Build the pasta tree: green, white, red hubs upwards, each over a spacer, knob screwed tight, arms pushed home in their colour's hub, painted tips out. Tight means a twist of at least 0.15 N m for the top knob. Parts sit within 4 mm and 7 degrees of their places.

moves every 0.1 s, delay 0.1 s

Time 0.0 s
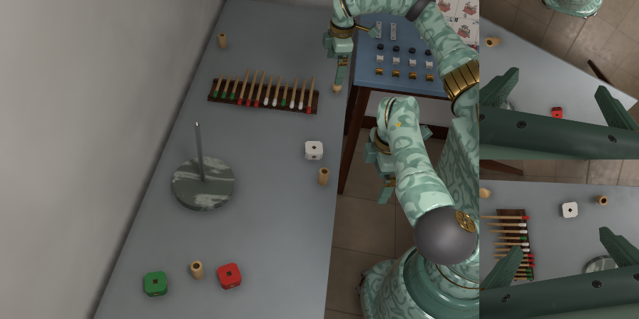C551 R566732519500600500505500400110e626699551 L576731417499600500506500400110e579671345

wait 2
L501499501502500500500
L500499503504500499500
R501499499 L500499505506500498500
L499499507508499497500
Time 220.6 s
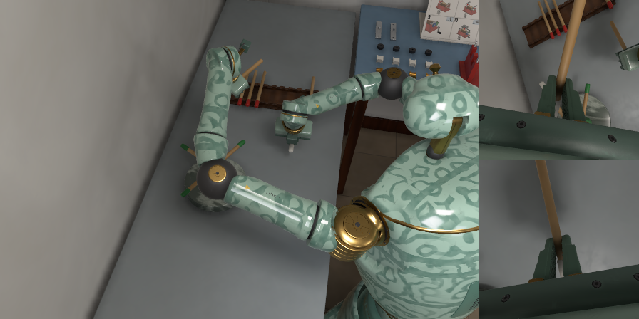C551 R539798507506594532598500482011e605732505 L490734503507583556567538436011e485715408

B484516500
B490510500
B495504500
hold
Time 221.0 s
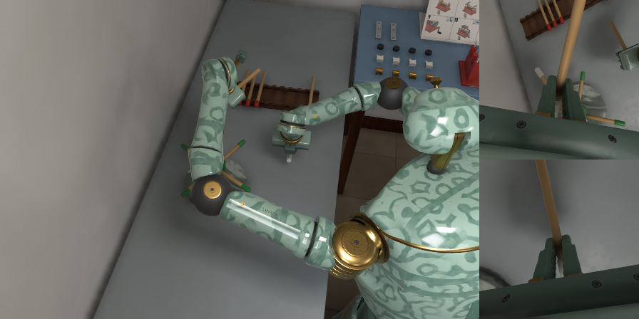C551 R537798498506594532598500482011e603732495 L488734494507583556567538436011e482715397

hold
hold
hold
L509496499
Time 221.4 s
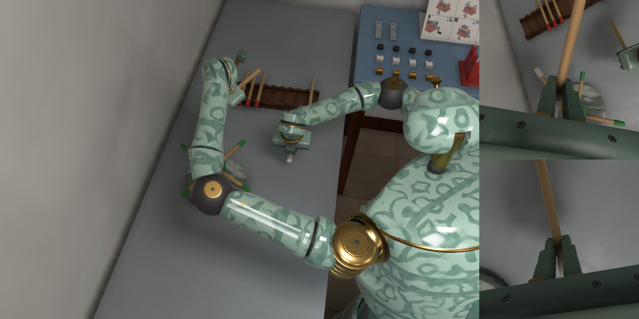C551 R537798498506595532598500481011e603732495 L488734495507583556567538436011e482715397

L520492499
L535487498
L547482497
L555479496
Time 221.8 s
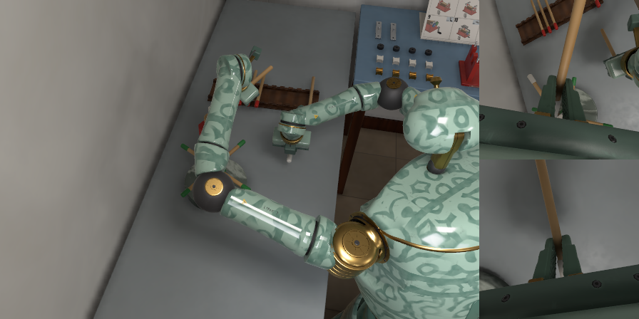C551 R537798498506595532598500481011e603732495 L499730494507583556567538436011e483713398

L558478496
L558479497
L558479497
L558479497
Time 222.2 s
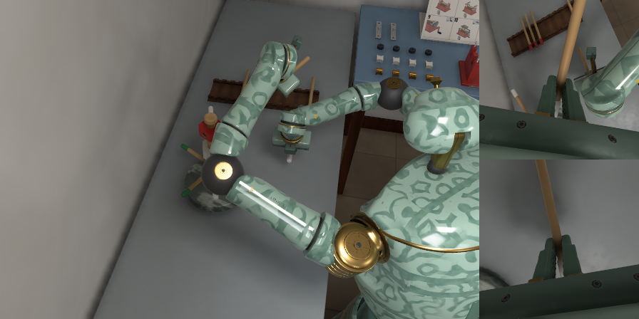C551 R537798498506595532598500481011e603732495 L525721493506583556567538436011e488706404

L557479496
L553480495
L542483492501501500500
L516490486502502501500
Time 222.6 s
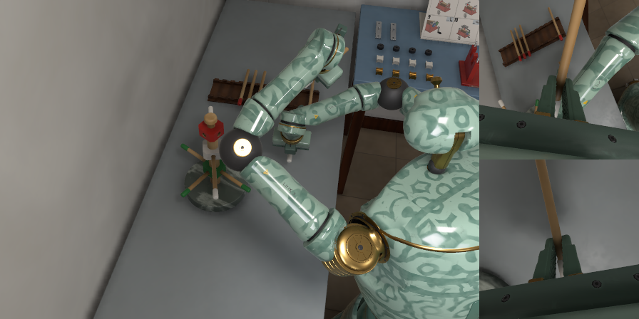C551 R537798498506595532598500481011e603732495 L549712491507583556567538436011e498696412

L488497478502504501500
L465503472503505502500
R499499499500499500500 L452507469504504503500
R499495498499495499500 L448508468504504503500
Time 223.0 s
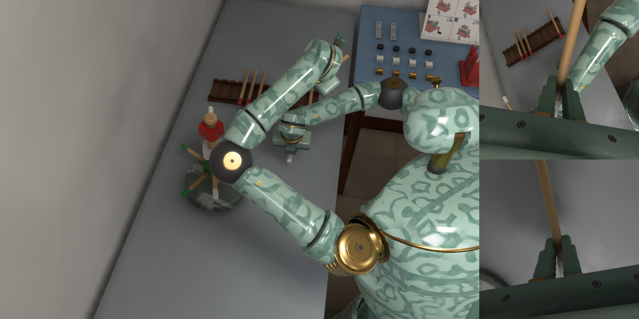C551 R537798498505595532598500482011e603732495 L541711481508580560562543435011e493697405

R498491496497488499500 L448508468503505503500
R495484494495477499500 L448508468503505504500
R492478491494468498500 L448508468503504504500
R491474489494462499500 L448508467504504503500
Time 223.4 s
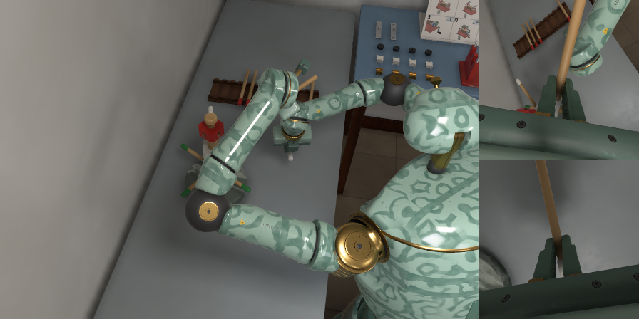C551 R535792496499596528600498508011e605730496 L518715467508577564555550433011e481707382

R490473488495459500500 L448508467504504503500
R489473487496459501500 L449508468503504504500
R488474487497459502500 L449508469503504504500
R487475485499458503500 L449508469504504504500
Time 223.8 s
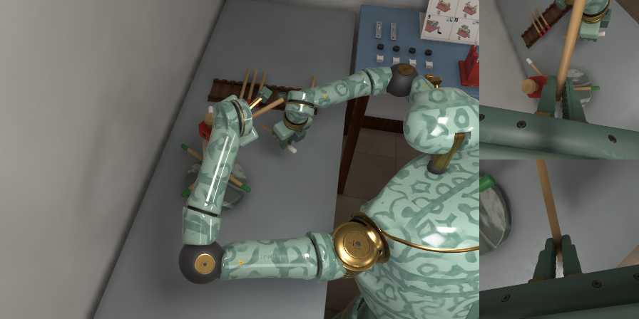C551 R530781491485598516576501565011e608723498 L495719453509573568548557433011e478718359

R485477483501458504500 L449508468504504504500
R484480481502460506500 L449508468504504504500
R483485481502462507500 L449507468504504504500
R481491483502468506500 L449507468504503504500
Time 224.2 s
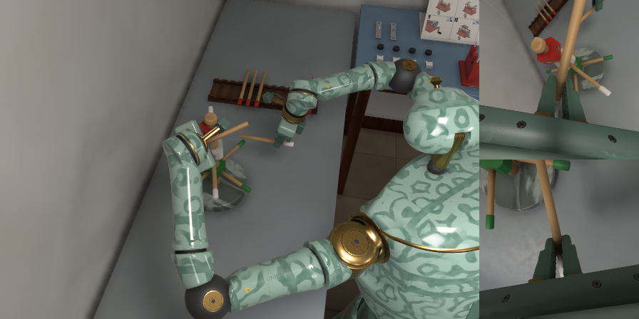C551 R523771483471596504523502597011e609719498 L472723439509569572541563434011e482724342

R481496487502477505500 L449508468504503505500
R485498492502488503500 L449508468504504505500
R491499496501496502500 L450507469503504505500
R496499499 L451508472503503505500
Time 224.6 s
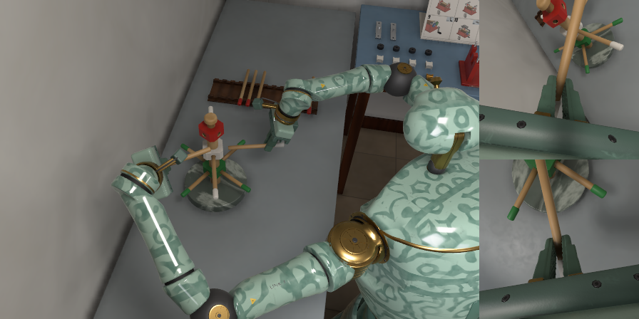C551 R516770479465594498494500600011e605720495 L449726424509564576533570436011e485726336

L454510477504503504500
L466515494504503504500
L479521514503503505500
L492527534503503505500
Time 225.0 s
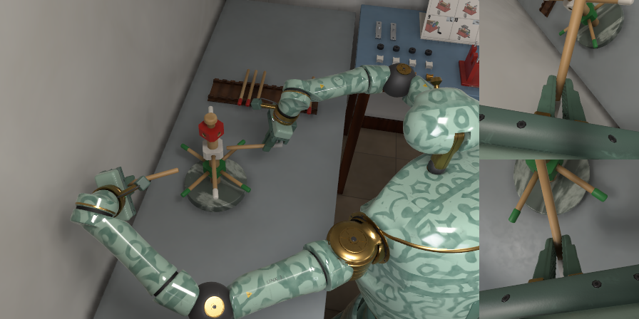C551 R515769479465594498493499600011e605720495 L431732418509560579525576439011e483727339

L500531548504503505500e493504515
L504532553505503505500
L505532553505503504500
L505533553504503504500
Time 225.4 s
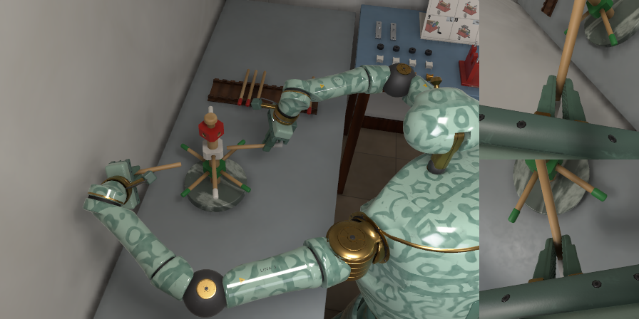C551 R515770479465594498493499600011e605720495 L430746438509556582516581443011e480729347

L505533553504503505500
L505532553505503505500
L506531551505503504500
L510526543504502503500
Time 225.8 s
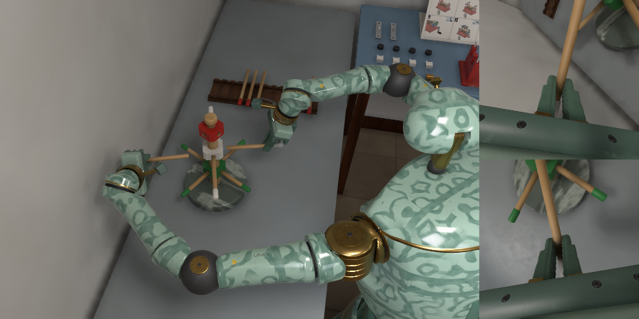C551 R515770479465594498493499600011e605720495 L431761461510552585508585448011e477735361

L512519533503501503500
L512509519
L510502508
L506499501500501500500
